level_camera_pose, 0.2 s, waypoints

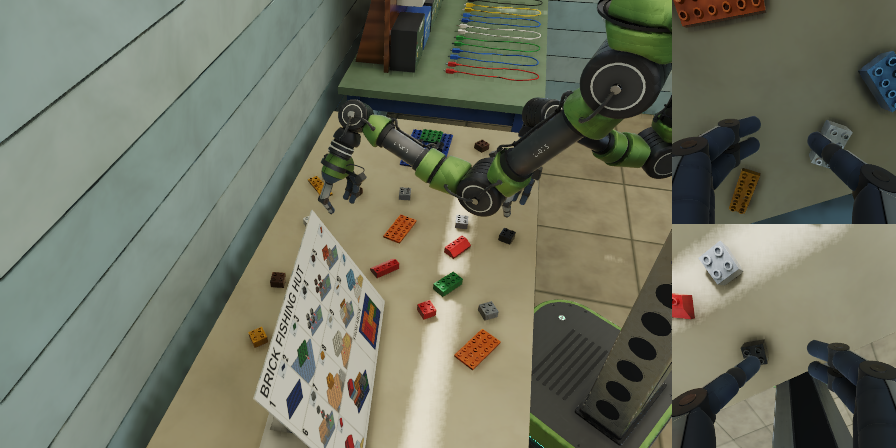R 405 907 1046, 1 100 1, 63 -2 78, 46, tips 0 -32 145, 12 31 147, -12 31 147. L -27 916 1087, 2 100 1, -72 2 -69, 46, tips 0 32 145, 12 -31 146, -12 -31 147. Base. Camera 1724, -3 67 74, 100 4 0
R601727511501600501563498578046t500500500i500500500m500500500 L493729522502600501428502431046t500500500i500500500m500500500 B500500500

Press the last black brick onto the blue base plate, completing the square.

R598731502501600501554499584046 L482729506501600500445501417046t500499500
